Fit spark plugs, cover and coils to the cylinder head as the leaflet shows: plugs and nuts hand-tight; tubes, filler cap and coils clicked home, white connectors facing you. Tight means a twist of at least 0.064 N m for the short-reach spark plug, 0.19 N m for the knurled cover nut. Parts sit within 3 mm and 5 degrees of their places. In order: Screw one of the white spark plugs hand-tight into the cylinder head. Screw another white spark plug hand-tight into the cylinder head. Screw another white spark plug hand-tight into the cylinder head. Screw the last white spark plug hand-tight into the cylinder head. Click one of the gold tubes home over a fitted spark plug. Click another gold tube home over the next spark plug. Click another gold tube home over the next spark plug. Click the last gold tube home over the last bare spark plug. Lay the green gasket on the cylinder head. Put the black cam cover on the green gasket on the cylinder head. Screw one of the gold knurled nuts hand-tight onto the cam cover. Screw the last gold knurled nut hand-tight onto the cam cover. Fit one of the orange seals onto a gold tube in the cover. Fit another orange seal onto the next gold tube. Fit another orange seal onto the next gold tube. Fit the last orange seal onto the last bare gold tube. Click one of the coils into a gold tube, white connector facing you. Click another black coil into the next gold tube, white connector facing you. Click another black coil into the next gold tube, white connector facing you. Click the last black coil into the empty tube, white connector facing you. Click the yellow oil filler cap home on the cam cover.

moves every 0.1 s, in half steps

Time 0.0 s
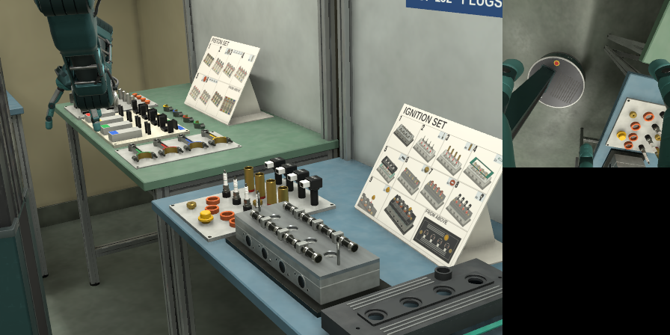C519 R380616708500600500598500518148t500416653i573542653m427542653e404583651

hold
R503504500500508500500t500506500i495497500m505497500
R507512501500518500500t500512500i490494500m510494500
R527522503500534500500t500511500i490494500m510494500
R554528507500548500500t500509500i491495500m509495500
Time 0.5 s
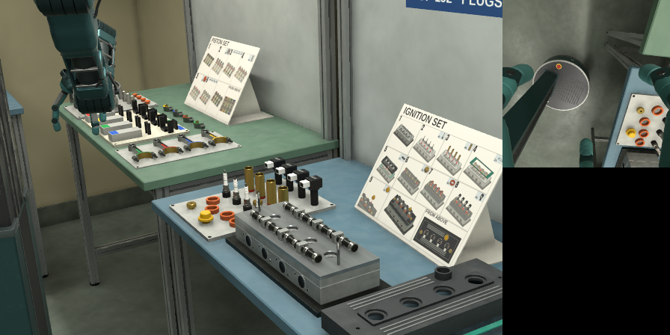C519 R383619709500600500600500501128t500428653i562536653m438536653e406585649

R581532510500556500500t500506500i491495500m509495500
R602536513500560500500t500505500i491495500m509495500
R612536514500562500500t500505500i491495500m509495500
R618536514499562499500t500507500i491495500m509495500
R618534514500560497500t500508500i490494500m510494500
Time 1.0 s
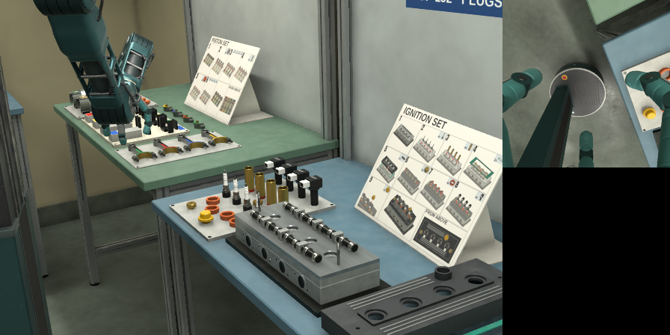C519 R411629712500600499586500449100t500438653i549528653m451528653e417590642

R618536514501560499500t500508500i490494500m510494500
R618534514501560499500t500508500i490494500m510494500
R619534513501560499500t500508500i490494500m510494500
R619534513501560499500t500508500i489494500m511494500
R619534513500560497500t500509500i489494500m511494500
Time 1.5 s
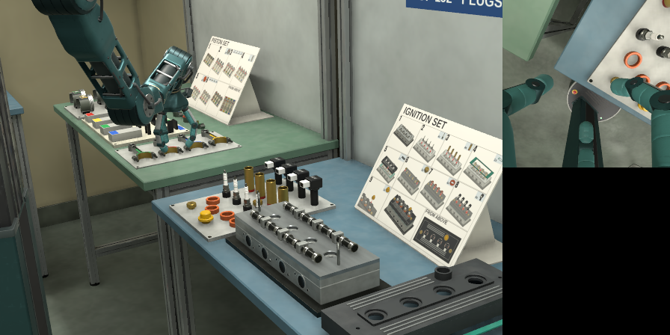C519 R442638715499600499547499412068t500451653i533519653m467519653e427591639

R619534513500560497500t500512500i489493500m511493500
R616532510503560497500t500512500i489493500m511493500
R606532509503560497500t500513499i490494499m510494499
R592530507503558497500t500513499i494497499m506497499
R568526506503548497500t500513500i497498500m503498500
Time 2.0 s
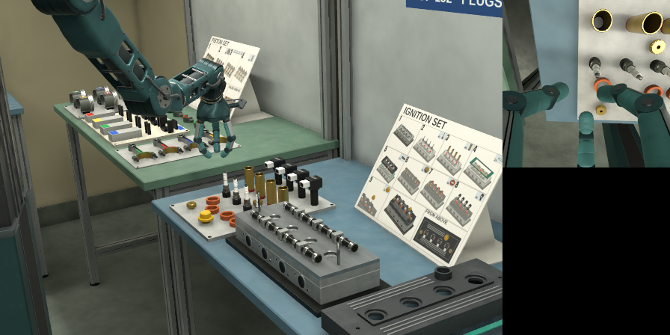C519 R469646717499600500495500400033t500471652i520511652m480511652e437587641

R543520504501536499500t500503500i498499500m502499500
R519512504501520499500t500506497i489493495m511493495
Rt500503500i499500500m501500500
Rt500504499i496498498m504498498
Rt500509497i491495495m509495495
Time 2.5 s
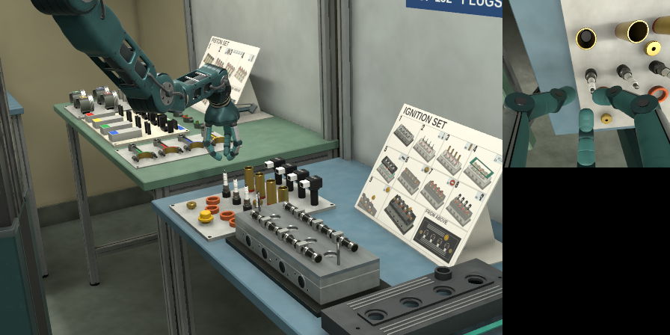C519 R473649717500600500483500402020t500478651i514508651m486508651e439585642

R500500500t500500501i504502502m496502502
R501508496t500500501i501501501m499501501
R502520489t500497503i508505504m492505504
R502534486t500499501
R503540491i502501501m498501501
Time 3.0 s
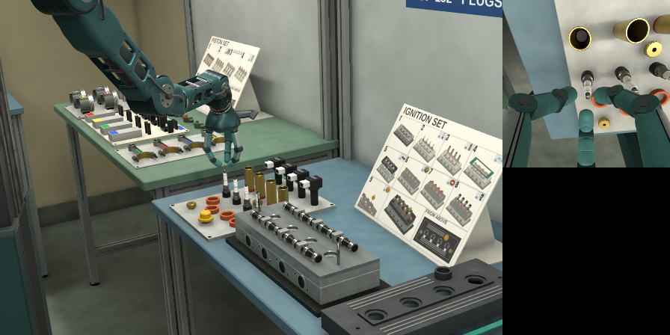C519 R473654715500600500483500402024t500479653i517510652m483510652e439586641

R501540496t500505500i496498500m503498500
R500536500
R500526500500502500500t500505500i496498500m504498500
Rt500505500i496498500m504498500
Rt500505500i496498500m504498500
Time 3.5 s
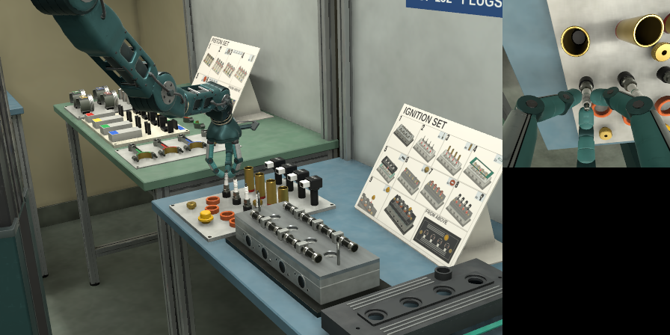C519 R473660715500600500482500402012t500486653i512507652m488507652e439585642

Rt500505500i496498500m504498500
Rt500505500i496498500m504498500
Rt500501499i498499499m502499499
Rt500507496i490494494m510494494
R500486500t500513492i483490488m517490488
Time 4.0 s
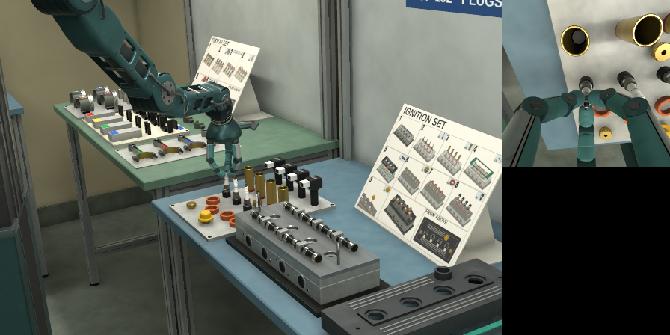C519 R473660715500600500482500402006t500489652i510506652m490506652e439585642

R500464500t500516491i480489486m520489486
R505434488500494500500
R513410471501484501500
R526404445501478501500
R538416421500478503500
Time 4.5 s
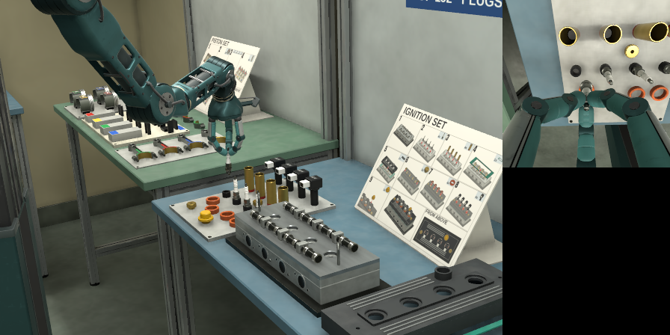C519 R477641707500600501493501400005t500490652i509505652m490506652e439589635

R547440399497478503500
R551464389497480500500
R552484382497480500500
R551498381497480500500
R551504381497480500500
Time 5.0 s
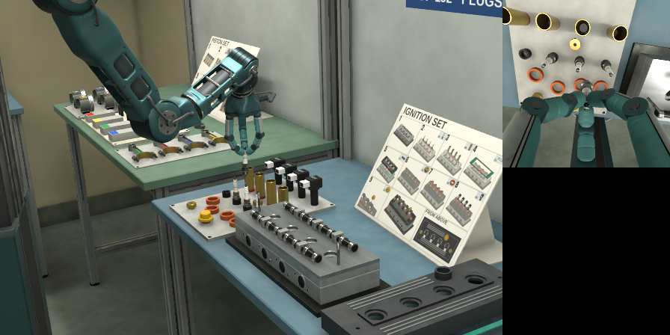C519 R489634678500600500511500401005t500490652i509505652m490506652e443595621

R551506381497480500500
R551506381499480499500
R551506381499480499500
R545510381499480499500
R540512384499480499500
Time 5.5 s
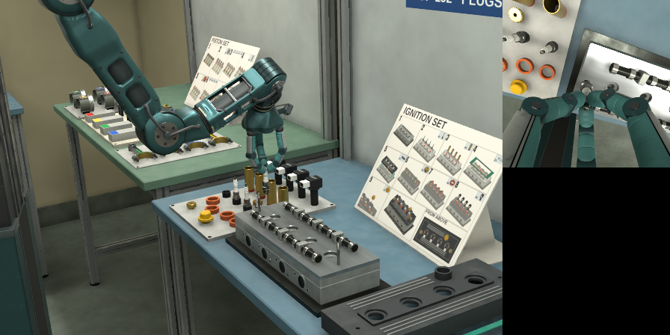C519 R501636647501600501529500404005t500490652i509505652m490506652e447598607

R529514404499480501500
R519514436497480503500
R509510467497486503500
R502504489
hold
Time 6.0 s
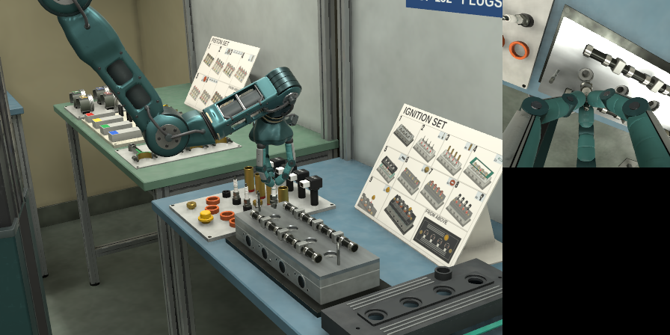C519 R505639635500600500540500408005t500490652i509505652m490506652e450597602

hold
R500514503501500499500
R500528503506500497500
R499532501
R500524500503500497500
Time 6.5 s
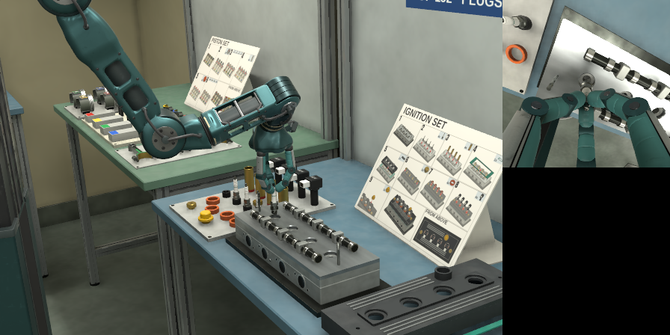C519 R505644636501600502540502408005t500490652i509505652m490506652e448598602

R500520500
R500520500
R500518500
R500516500500502500500
R500510500497506503500
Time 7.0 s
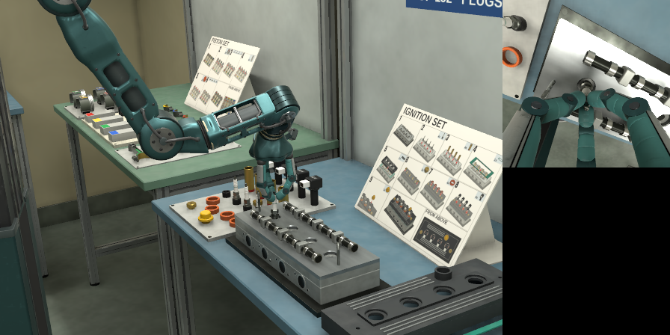C519 R504648635501600502539501408004t500490652i509505651m490506652e447598601

R500504500494516503500
R503502503496554502500
R503502503499594501500
R501502501500614500500
R500502503500618500500
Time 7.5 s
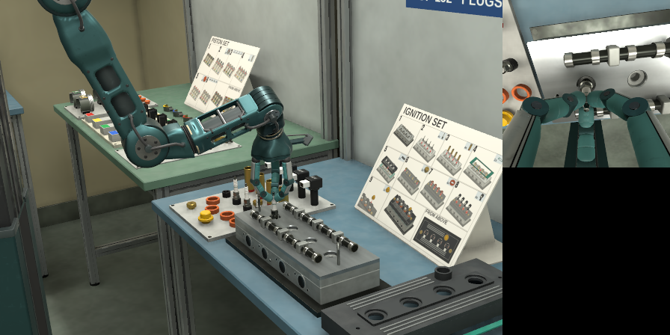C519 R504648635500600499474499404004t500490652i509505651m490506652e440602600

R500502503501618499500
R500502503501612499500
R502502504501572499500
R502502504501530499500
hold
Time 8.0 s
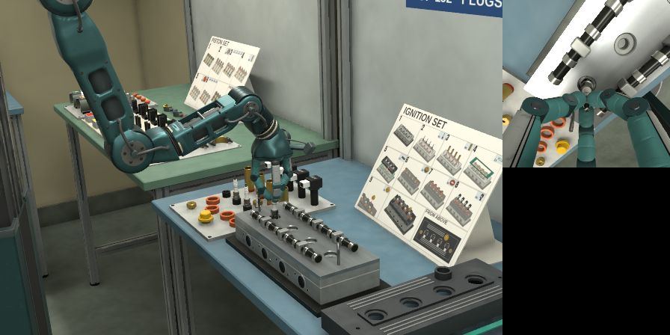C519 R505648635500600500421500438004t500490652i509505651m490506652e431604600

hold
R502504504500494500500t500510495i486492492m515492491
R502506504500482500500t500504498i495497497m505497497
R500506503499444501500t500499500i501500500m499500500
R500506503499402501500t500498500
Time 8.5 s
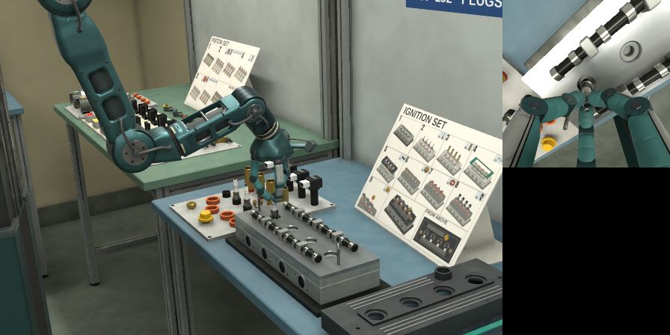C519 R504649635500600499440499420008t500489652i511506652m489506652e433604600

R500506503499380501500t500498500i501501500m499501500
R501502501501374501500t500498500i501501500m498501500
R501500501501374501500
R501498501501382501500t500501500i498499500
R501496501501428501500t500502499i496498498m504498498
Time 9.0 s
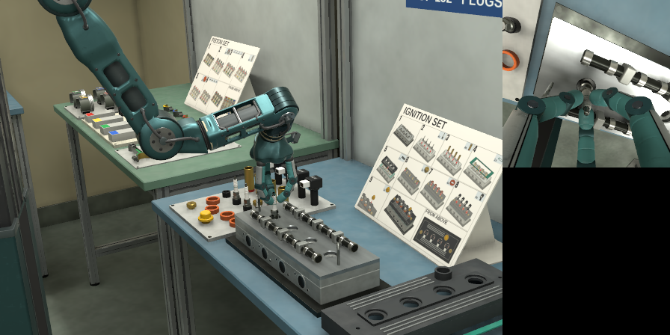C519 R505649636501600500541499409011t500488652i511506652m487508652e447599602

R501498501501486501500t500507497i491495495m510494495
R500500500501552501500t500510495i487492492m516491492
R500498500500598500500t500508496i489494494m514492492
R499498499500622500500t500508496i489494493m515491491
R497498500500626500500i488493492m516491490
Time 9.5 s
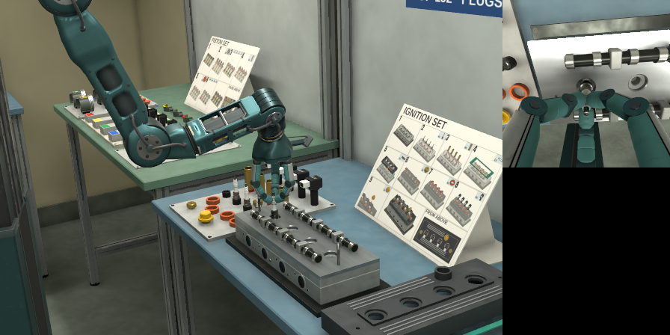C519 R505649635499600500477499403005t500491651i508505651m488507652e440601600

R497498503500626500500
R497498503501616499500t500506496i491495494m512493493
R497498503500570497500t500502499i497498498m504498498
R499498504500512497500t500499500i501500500m499500500
R499498504500448500500t500499500m499501500
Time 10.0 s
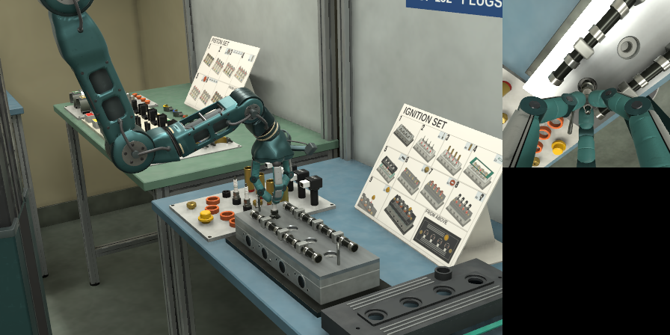C519 R505649636500600500427500431008t500490651i511506651m488507652e431604600

R499500501499402501500t500498500i500500499m499501500
R500500500500380500500
R500500500500376500500
R501500501500374500500i498499499
R501500501501384501500t500499502i503502502m501499501
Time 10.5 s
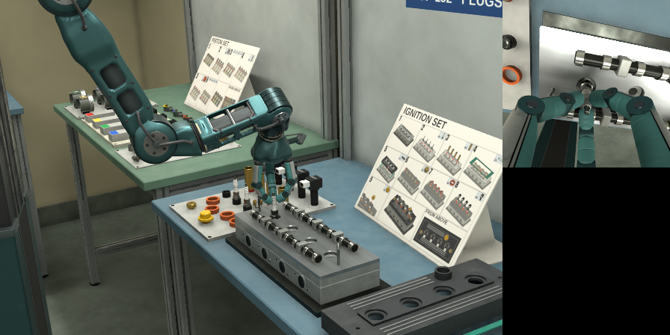C519 R505649636501600499525499403010t500488651i511506651m487508652e444600601

R501498501501430501500t500498501i500500501m502499499
R500498500501488501500t500504498i494497497m508495495
R500500500499552501500t500509495i487493492m514492491
R501500499500598500500t500510495i487493492m515491491
R500498500500620500500t500507496
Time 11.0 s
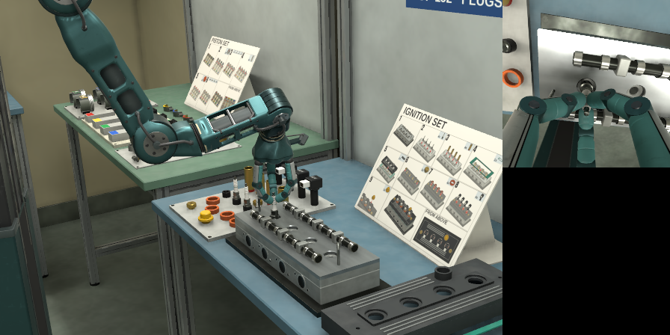C519 R505649636499600500499500400005t500491650i509505650m488507651e444600601

R497498500499624499500i490494494
R499498501499624499500
R499498501500616497500t500505497i492495495m511494494
R497496503503570497500t500502499i497498498m504498498
R497496503500512497500t500499500i501500500m499500500
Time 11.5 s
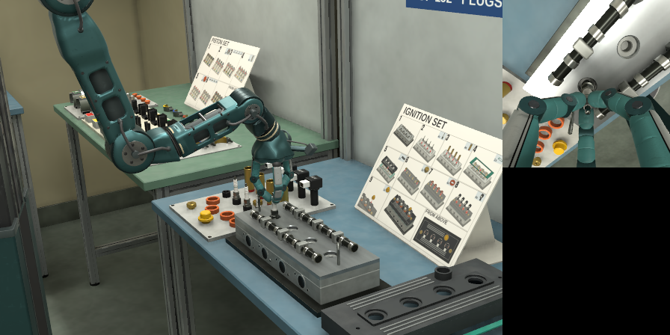C519 R505649635500600501423500436007t500490650i510506651m488507651e431604600

R497500503499450499500
R499500501497402500500
R500500500500378500500
R501500499501374501500i497498499m501500500
R501500499501376501500
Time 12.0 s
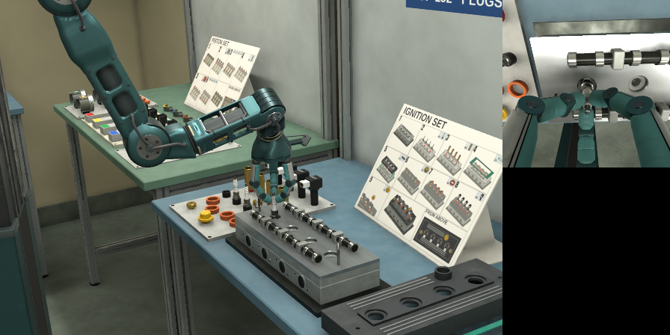C519 R504649635500600500504500400009t500489650i511506651m488507651e440601600

R501500501501386501500t500495502i503502501m500500501
R500500503501430501500t500498501i499500500m502499499
R501498501500488500500t500504498i493496496m509495495
R501498499497552500500t500510495i486492492m515491491
R500500500499598501500t500509496m515491491
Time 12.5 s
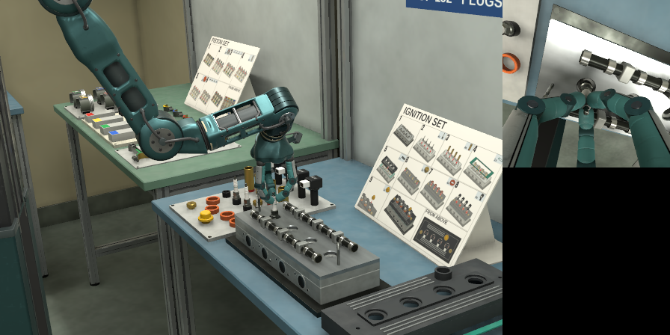C519 R505649636500600499521499402006t500490649i508505650m488507651e447599601

R500500500500620500500t500506497i491495494m513493492
R499498501501626499500t500507497i490494494m514492492
R499498501500626497500
R497498503500618497500
R499498504500576497500i489494493
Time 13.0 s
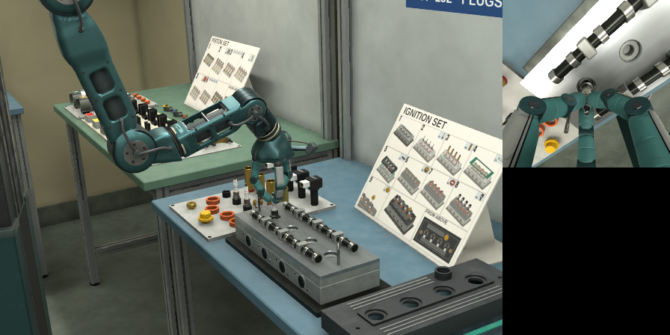C519 R505649635499600500425499434005t500491650i509505650m489506651e432604600

R499498504
hold
hold
R499500501500500500500
hold
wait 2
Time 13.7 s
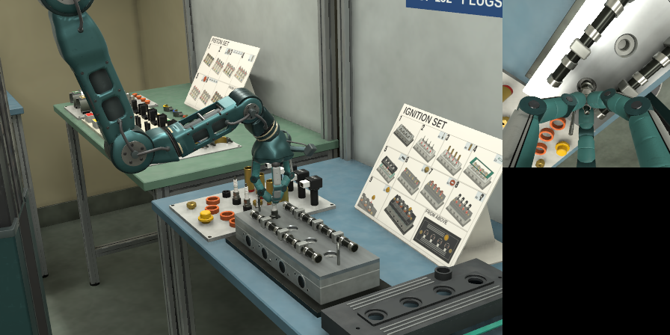C519 R505649635500600500421500439005t500491650i509505650m489507651e431604600

R499498504500494500500t500504498i493496496m508495495
R499498504500482500500t500501499i499499499m502499499
R499498504500442500500t500499500i501500500m499500500
R497500503500402500500
R499500501500380500500
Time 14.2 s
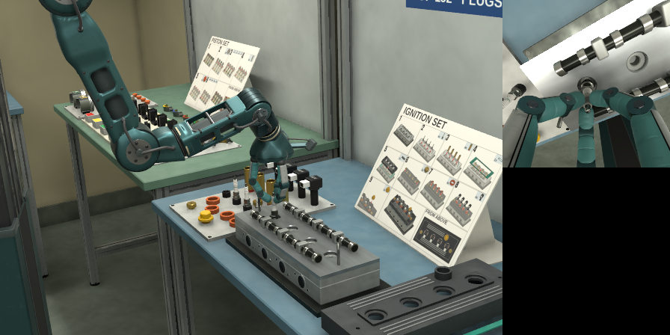C519 R504649636500600500459500409009t500489650i512507651m488507651e434603600

R501500501500376500500
R501500501500374500500i498499499
R501500501501384501500t500498502i503501501m498501501
R501498501501430501500t500498501i500500501m502499499
R503498500500488503500t500503499i494496497m508495496
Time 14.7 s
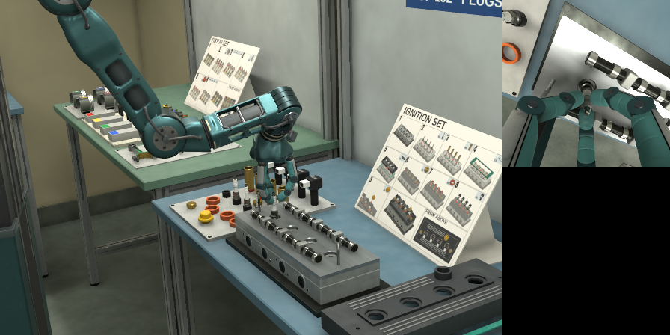C519 R504649636500600500544500410011t500488651i512507651m487508652e448598602

R501500499499552501500t500509495i487492492m515491491
R501500499499598499500t500509495i487493492m516491491
R499498499499620499500
R497498500500624500500t500506497
R499498501501626499500
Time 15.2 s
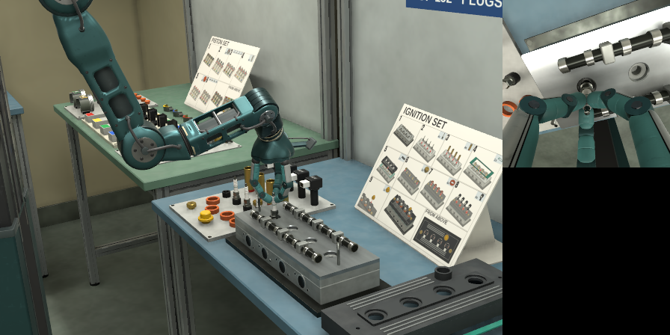C519 R505649635499600500456499410005t500491650i509505650m489507651e437603600

R497498503500618497500t500505498i492495495m511494494
R497498503500570497500t500502499i497498498m504498498
R497498503501512499500t500499500i501500500m499500500
R497500503500448500500
R499500501497402500500
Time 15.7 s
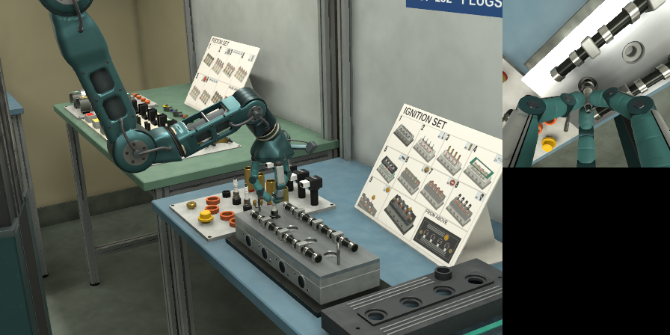C519 R505649636500600500441500420009t500490650i512507651m488507651e432604600

R500500500500380500500i498499499
R500500500501374501500
R501500501501374501500i497498499
R501500501500386500500t500495503i503502502m501500501
R501498501500430500500t500497502i501500501m501499500
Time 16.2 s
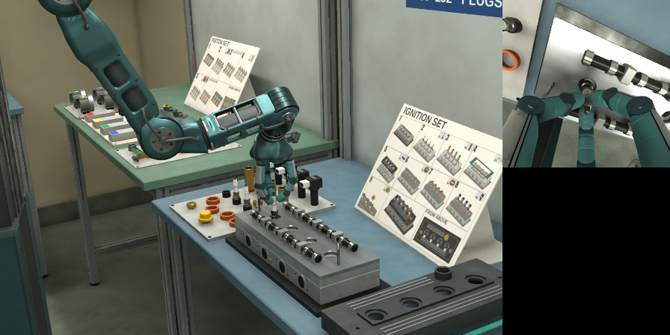C519 R504649636500600500541500409012t500487652i512507651m487508652e447598602

R500498500500488500500t500503499i495497497m508495496
R501500499500552500500t500510495i487493493m514492492
R501500499500598500500t500510494i487493492m516491490
R500500500500620500500t500507496
R499498501500626500500
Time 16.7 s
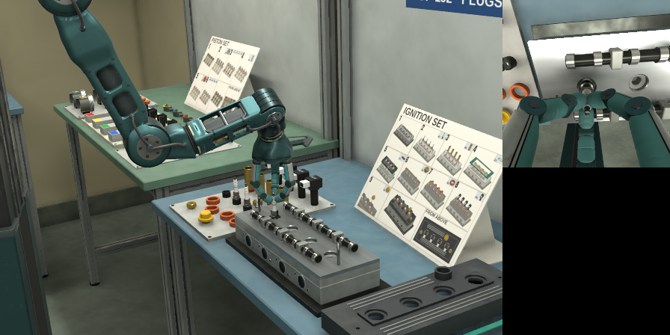C519 R505649636499600499477499403005t500491650i509505650m489507651e440601600

R497498500500626500500
R499498501500616497500t500505498i492495496m511494494
R497498503501570496500t500502499i497498498m504498498
R497498503500514497500t500499500i501500500m499500500
R497500503500448500500
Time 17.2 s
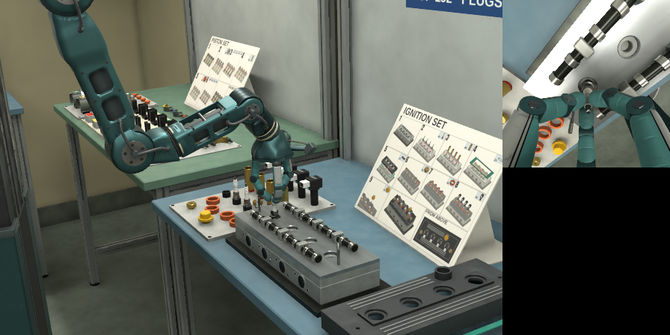C519 R505649636500600500427500431008t500490650i511507651m488507652e431604600

R499500501499402501500
R500500500500380500500
R500500500500376500500i498499499
R501500501500374500500i497498499
R501498501501384501500t500495503i503502502m501500501
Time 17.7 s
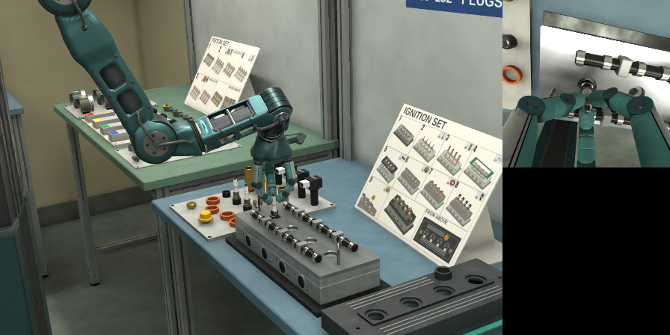C519 R504649636500600499525499403009t500489650i511506651m487507652e444600601

R501498501501430501500t500497502i501500501m501499500
R503500500500488500500t500503499i495497497m508495496
R501500499500552500500t500510494i487493492m514492491
R501500499500598500500t500510494i487493492m516491490
R500498500500620500500t500507496
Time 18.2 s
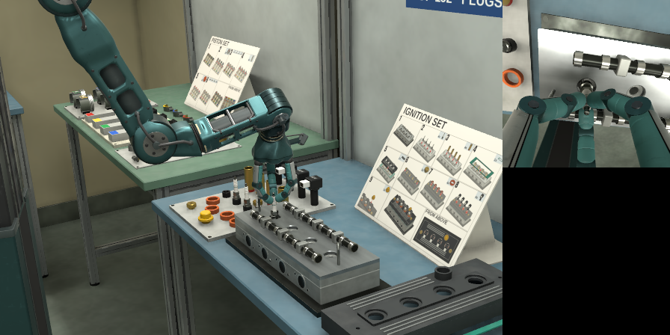C519 R505649636499600500499500400005t500491649i509505649m488507651e444600601

R499498501500626500500i490494494
R499498501499626499500
R497498503500618497500
R497496503501574496500t500506497
R499496504501530499500i489494493
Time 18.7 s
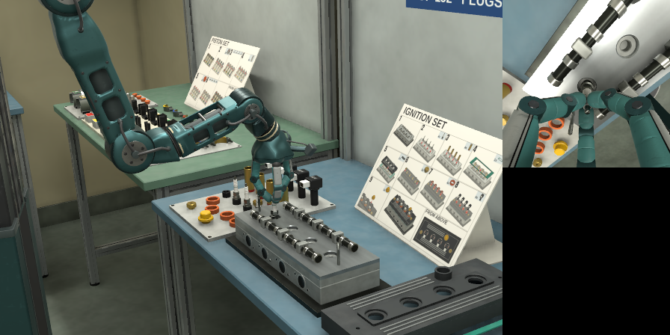C519 R505649635500600500422500438006t500491650i509505650m489506651e431604600

R499498504
hold
R499500501500500500500
Rm514493492
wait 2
R497498503500494500500t500505497i490495494m512494493
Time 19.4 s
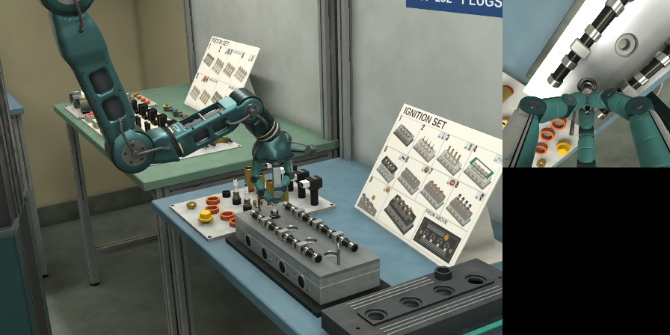C519 R505649635499600500421500439005t500491650i509505650m489506651e431604600

R499498504499482499500t500502499i496498498m505497498
R497498503499442499500t500499500i501500500m499500500
R497498503500400500500
R499500501500378500500
R501500501500374500500i498499499
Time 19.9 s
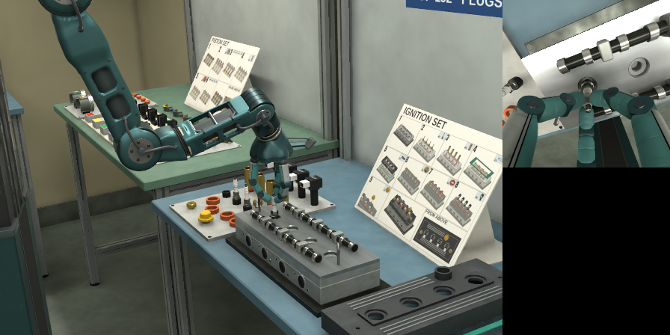C519 R504649636500600499470500405009t500489650i512507651m488507651e437603600

R501500501500376500500t500501500
R501498501501384501500t500498503i503502502m498501501
R500498500500430503500t500497502i501501501m501499500
R501498499500488503500t500502498i495497497m508495496
R501500499499552501500t500508495i487493493m514492492
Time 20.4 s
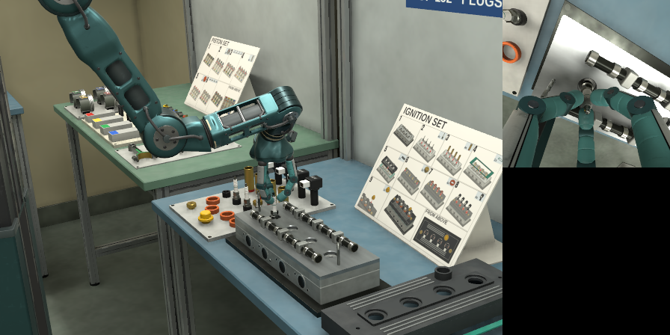C519 R504649636500600500542500409010t500488651i511507651m487507652e449598602

R501500499499598499500t500509495i487493492m515491491
R500500500499620499500i489494494
R499500501501624499500
R499498501501626499500
R499498501501616499500t500505497i492495495m511494494
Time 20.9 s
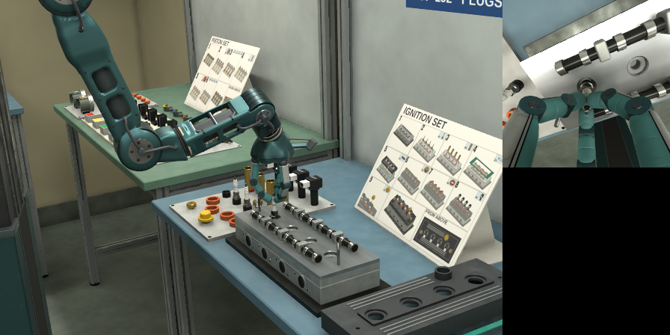C519 R505649635499600500446499416006t500490650i509505650m489506651e434603600

R499498504500570497500t500502499i497498498m504498498
R499498504500512497500t500499500i500500499m499500500
R497500503499448499500i499500500
R499502501499402501500i498499499
R500502500499380501500
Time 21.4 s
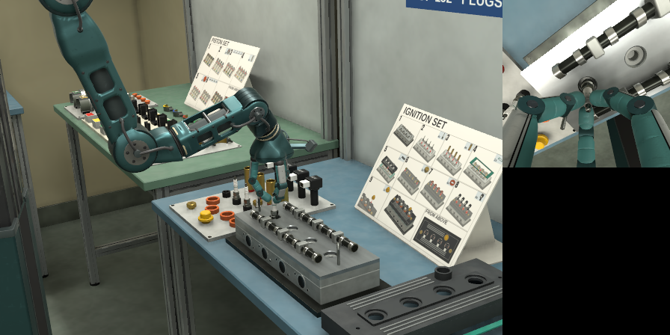C519 R504649636500600499450499413009t500489650i512507651m488507651e434603600

R503500500500376500500t500501500
R501498501500374500500i497498499
R501498501501384501500t500495503i502501502m499501501
R500498500501430501500t500499500i497498499m505497498
R501500499501488501500t500505497i491495495m512493494
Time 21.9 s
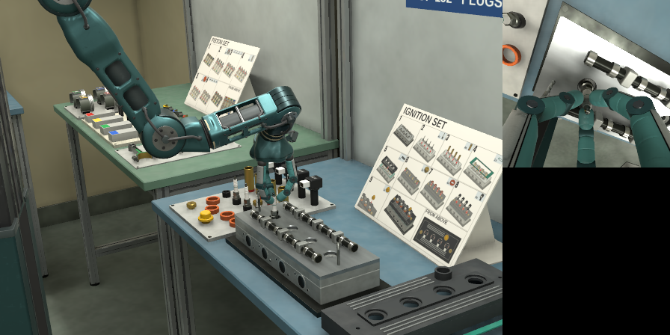C519 R504649636500600500543500410011t500487652i511506651m487508652e449598602

R501500499499552501500t500511495i487493492m516491491
R501500499499598501500t500508496
R500500500499620499500t500505497i491495494m513493492
R499500501499624499500t500506497i489494493m514492491
R497498500501626499500
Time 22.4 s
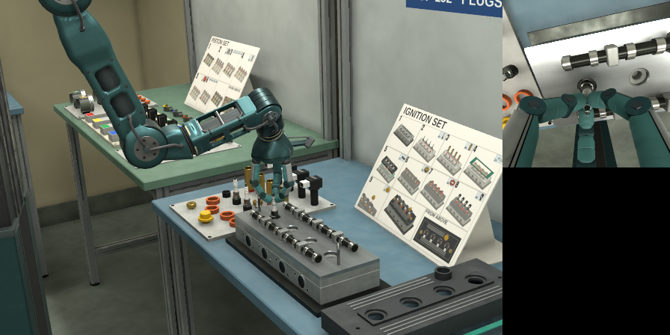C519 R505649636499600499466499406005t500491649i509505650m489507651e437602600

R499498501501616499500t500504498i492495495m511494494
R497498503500570497500t500501499i497498498m504498498
R497498503500512497500t500499500i501500500m499500500
R497500503499448499500
R499500501499402501500
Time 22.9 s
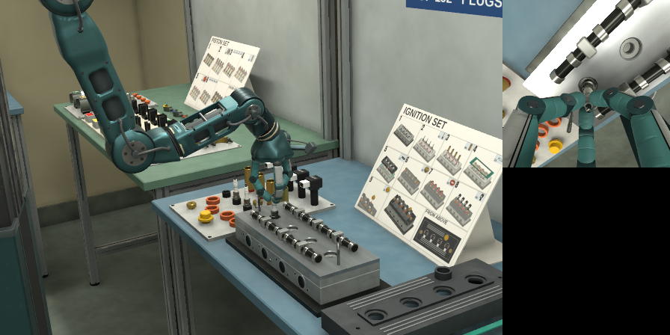C519 R505649636500600500434500425009t500490650i512507651m488507651e432604600

R500500500499380501500i498499499
R501500499500376500500t500501499
R501500501501376501500i497498499
R501500501501384501500t500496502i500500501
R500498500501428501500t500501500i495497498m507496496
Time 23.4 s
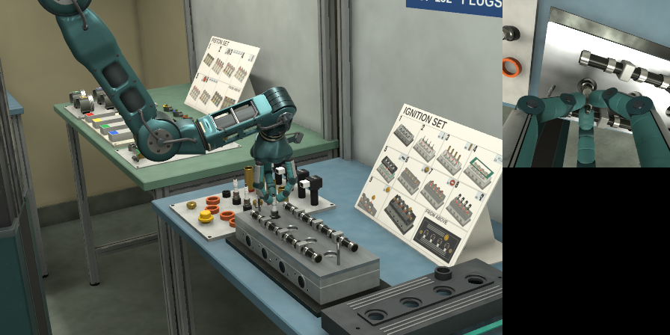C519 R504649636500600500534500406009t500489650i511506651m487508652e447598602

R501498499500488500500t500506498i490494494m513492493
R501500499500552500500t500509496i488493492m515491491
R501500499500598500500t500505497i491495494m512493493
R500498500500620500500t500503498i493496496m510494494
R500498500500626500500t500504498i492495495m512493493
